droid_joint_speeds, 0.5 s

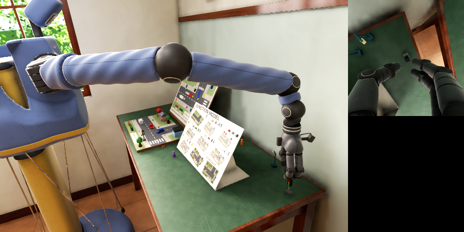R joints 99 49 -129 49 -68 22 -148, 860 -787 110, -1 -6 -100, -49 -87 5, 25, tips 0 -24 177, 15 23 178, -15 23 178. Torso joints 771. Base. Camera 198 -1272 702, 34 85 -39, 91 -41 -10

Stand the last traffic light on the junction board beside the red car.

[-0.09, -0.02, 0.01, -0.07, 0.06, 0.02, 0.00, 0.84, 0.000, 0.000, 0.000, 0.000, 0.000, 0.000, 0.000, 0.000, 0.000, 0.000, 0.000, 0.000, 0.000]
